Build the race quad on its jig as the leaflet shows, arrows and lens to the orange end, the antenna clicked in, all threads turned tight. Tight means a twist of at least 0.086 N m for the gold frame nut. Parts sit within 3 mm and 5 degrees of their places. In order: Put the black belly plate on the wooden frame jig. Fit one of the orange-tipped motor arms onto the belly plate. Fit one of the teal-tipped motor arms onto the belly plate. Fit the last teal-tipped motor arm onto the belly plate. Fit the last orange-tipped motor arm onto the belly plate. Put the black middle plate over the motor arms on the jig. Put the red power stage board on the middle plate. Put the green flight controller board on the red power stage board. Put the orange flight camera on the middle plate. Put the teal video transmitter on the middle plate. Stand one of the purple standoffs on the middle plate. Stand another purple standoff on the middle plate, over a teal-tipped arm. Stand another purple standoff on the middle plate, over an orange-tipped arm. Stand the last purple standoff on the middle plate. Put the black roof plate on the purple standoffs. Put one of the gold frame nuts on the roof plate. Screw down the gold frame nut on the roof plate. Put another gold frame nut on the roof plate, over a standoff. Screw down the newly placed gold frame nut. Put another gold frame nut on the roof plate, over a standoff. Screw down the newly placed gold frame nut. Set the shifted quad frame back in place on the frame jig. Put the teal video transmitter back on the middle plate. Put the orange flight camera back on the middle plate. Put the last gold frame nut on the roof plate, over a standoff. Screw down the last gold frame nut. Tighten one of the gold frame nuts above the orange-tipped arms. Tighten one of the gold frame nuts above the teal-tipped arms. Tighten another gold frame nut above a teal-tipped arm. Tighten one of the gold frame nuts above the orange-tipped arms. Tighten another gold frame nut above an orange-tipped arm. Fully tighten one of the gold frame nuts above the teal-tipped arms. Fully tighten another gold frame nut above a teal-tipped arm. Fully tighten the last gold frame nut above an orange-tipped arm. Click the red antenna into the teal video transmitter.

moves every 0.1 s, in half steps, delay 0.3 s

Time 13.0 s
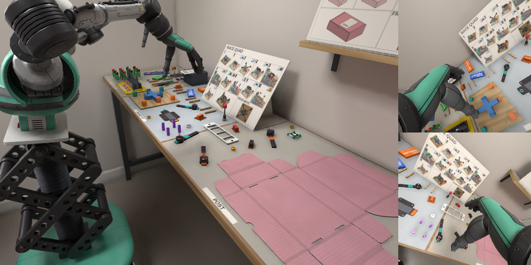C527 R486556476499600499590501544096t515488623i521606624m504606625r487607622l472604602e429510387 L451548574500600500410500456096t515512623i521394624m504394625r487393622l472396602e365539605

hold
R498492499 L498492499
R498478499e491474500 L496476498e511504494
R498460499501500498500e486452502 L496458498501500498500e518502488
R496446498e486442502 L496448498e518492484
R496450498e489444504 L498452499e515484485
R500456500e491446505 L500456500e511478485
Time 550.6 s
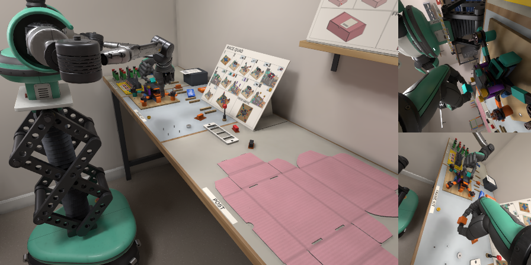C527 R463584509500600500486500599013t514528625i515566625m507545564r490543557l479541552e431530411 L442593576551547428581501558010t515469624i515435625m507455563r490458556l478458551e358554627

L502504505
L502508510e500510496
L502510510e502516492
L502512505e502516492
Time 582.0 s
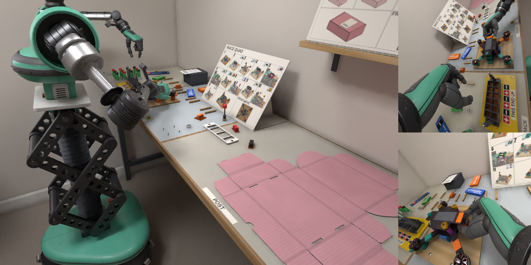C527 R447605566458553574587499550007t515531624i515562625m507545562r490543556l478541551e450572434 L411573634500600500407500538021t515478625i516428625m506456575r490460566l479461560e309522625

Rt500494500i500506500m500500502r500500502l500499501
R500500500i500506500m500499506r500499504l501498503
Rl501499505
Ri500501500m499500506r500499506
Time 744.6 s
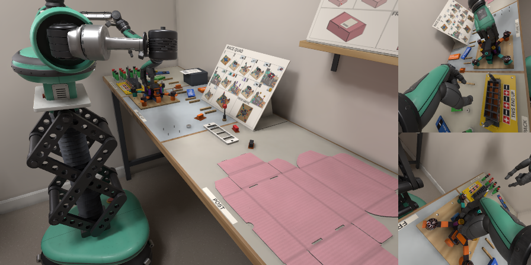C527 R438596569500600500422500562018t515530624i524563625m506563625r491540566l478539559e473533474 L411573634500600500407500538021t515478625i515428625m506456575r490460566l479461560e309522625

R500498500500494500500
hold
R500500500
Rt500503500i500498500m500497500
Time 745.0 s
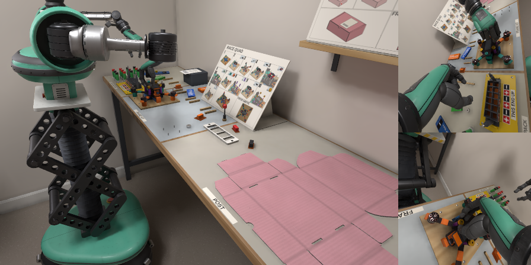C527 R438596569500600500410500544018t515530624i524563625m506563625r491540566l478539559e472535480 L411574634500600500407500538021t515478625i515428625m506456575r490460566l479461560e309522625

R501504498t500505500i500496500m500495500
Rt500505500i500496500m500495500
R499504497t500499500i500495500m500496500
Rt500505498i499498499m500498499r500500499
R500500500t501514496i499494498m500495498r500500497l501501498
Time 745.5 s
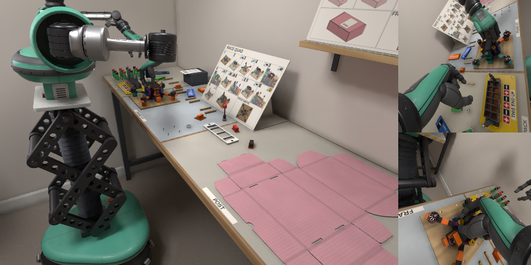C527 R438597569500600500410500544012t515533625i524560625m506560625r491540566l478539559e472535480 L411573634500600500407500538021t515478625i515428625m506456575r490460566l479461560e309522625

Rt502520493i498492497m500492496
Rr500500497l501501497
R500500500500508500500t502516494i498490496r499500497
R500500500498544499500t502513496i498491497m500496498l500500498e507478470
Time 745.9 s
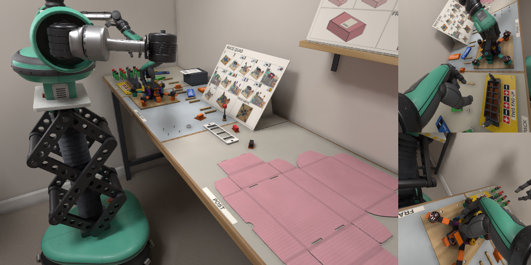C527 R438597569500600500410500544005t515537624i524558625m506556624r491540564l479539558e472536479 L411573634500600500407500538021t515478625i515428625m506456575r490460566l479461560e309522625

R501498498499582497500t503511497i499492497m500498499r500500497l500500498e511446454
R499500497501588498500t502506498i499496499l500500498
R499500497502578501500t503507498i499495498m500499500r500501497l500501498e501434476
R498500499502570501500t503509497i498493498m500497499r500501497l500501498e498440487
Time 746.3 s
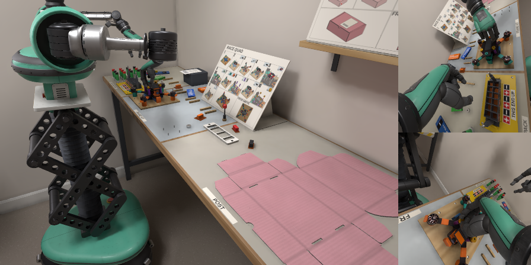C527 R438597569501600499422501562000t513541622i524557625m506552622r490540561l479540556e472534477 L411573634500600500407500538021t515478625i515428625m506456575r490460566l479461560e309522625

R498500499502552501500t504510496i498492497l500501498
R496498498502526501500t504511496i498491497m500497499r500501498l500501498
Rt505508498i498493498m500499500
Rt505505499r499501499
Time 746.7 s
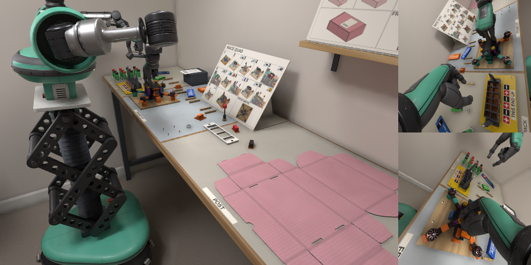C527 R438597569500600500467500594000t512544622i524557625m506551622r490541558l478541553e473521471 L411573634500600500407500538021t515478625i515428625m506456575r490460566l479461560e309522625

Rt505503499i499493498r499501499
Rt505501500i499494498m500500499r500501500
Rt504494502i499499499m500505501r500500503l501498502
Rt504487503i499504499m500509501r500498509l501498506
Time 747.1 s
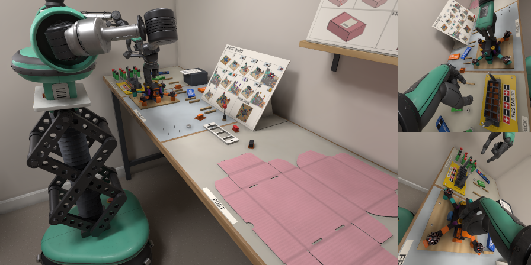C527 R438596569500600501473499596000t511546621i524558626m506552624r490542556l478542551e473519471 L411573634500600500407500538021t515478625i515428625m506456575r490460566l479461560e309522625

Rt504484503i500505499m500510501r500499506l501498507
Rt505484503i500505500r500499503l500499505
Rr500500502
Rt501498500i500501500r500499503l500500501
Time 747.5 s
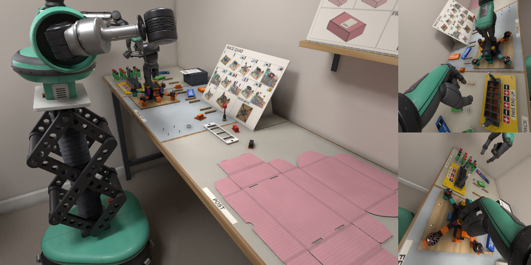C527 R438596569500600501473499596006t511539623i524561625m506559625r490541562l479540556e473519471 L411573634500600500407500538021t515478625i515428625m506456575r490460566l479461560e309522625

Rt500501500
R500498500t499502500
hold
hold
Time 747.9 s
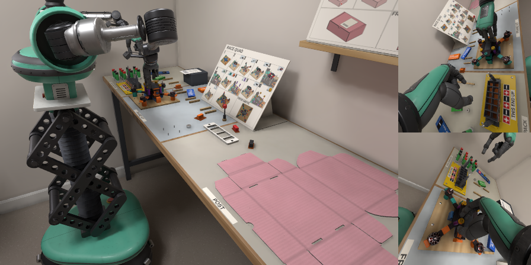C527 R438597568500600500473500596022t516528624i524565625m506564625r490540565l478539559e473519471 L411573634500600500407500538021t515478625i515428625m506456575r490460566l479461560e309522625

R500498500
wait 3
R500492500t500499500i500501501m500501501
R502482501500498500500
R507474504500492500500m500501500
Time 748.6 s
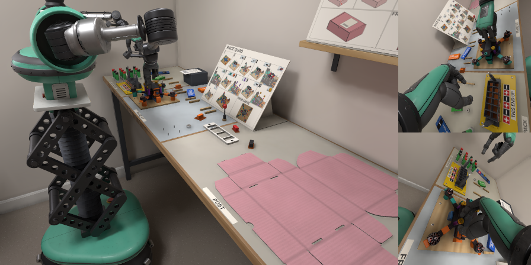C527 R438597568500600500473500596020t515529625i524564625m506564625r490540566l479539559e473519471 L411573634500600500407500538021t515478625i515428625m506456575r490460566l479461560e309522625

R518474509500484500500
R534484518498470499500
R548494525498458499500
R547500527500454500500i500500499
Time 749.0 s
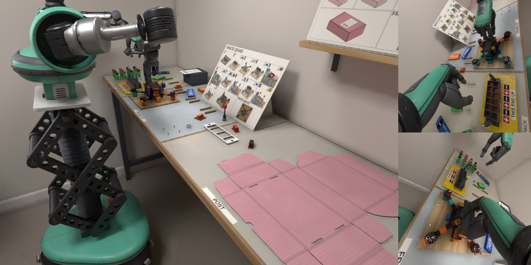C527 R439593569500600500469500595022t515528625i524566626m506565625r490540566l479539559e473518470 L411573634500600500407500538021t515478625i515428625m506456575r490460566l479461560e309522625

R540502523502460501500
R525504513502474501500
R512508507500488500500
R504506502
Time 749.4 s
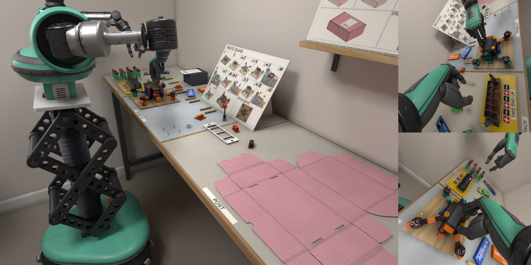C527 R448591574500600500443500582022t515528625i524565625m506566625r490540566l479539559e473525474 L411573634500600500407500538021t515478625i515428625m506456575r490460566l479461560e309522625

R502504501501498498500
hold
hold
R500512500t500501500i500499500m500499500
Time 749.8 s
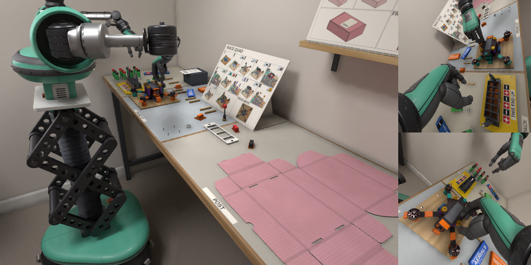C527 R450593576500600500436500577022t515528625i524565625m506566625r490540566l479539559e472530477 L411573634500600500407500538021t515478625i515428625m506456575r490460566l479461560e309522625

R498524499t501505499m500498500
R498520499t500501500m500499500
hold
hold
